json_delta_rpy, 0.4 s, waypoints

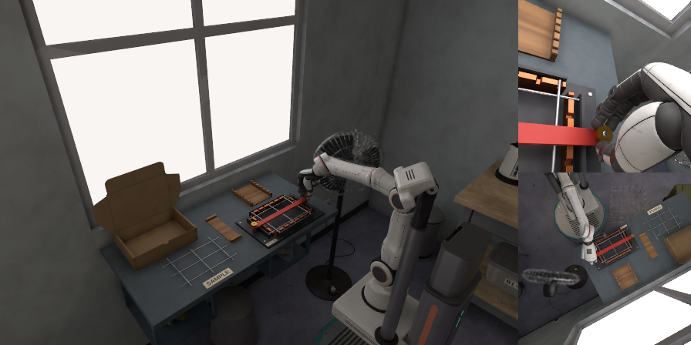R 598 -74 69, 0 1 -100, 90 -44 0, 15, tips 12 52 174, 34 84 176, 9 93 178, -15 61 80, -31 59 72. Base. Camera -381 1093 1101, 65 -56 -51, -66 -75 0

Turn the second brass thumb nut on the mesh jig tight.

{"arm": {"position": {"x": 0.0, "y": -1.8, "z": 0.9}, "rotation": {"roll": -0.4, "pitch": 0.0, "yaw": -13.9}, "grip": 0.00, "thumb": {"thumb_x": 20.8, "thumb_y": 29.3, "thumb_z": -12.0}, "index": {"index_x": -3.3, "index_y": -11.9, "index_z": -5.3}, "middle": {"middle_x": -2.1, "middle_y": -24.3, "middle_z": -10.0}, "ring": {"ring_x": 0.0, "ring_y": 0.2, "ring_z": -0.5}, "little": {"little_x": 0.7, "little_y": 0.0, "little_z": 0.0}}, "base": {"forward": -0.2, "left": -0.1, "turn_left": 0.0}}
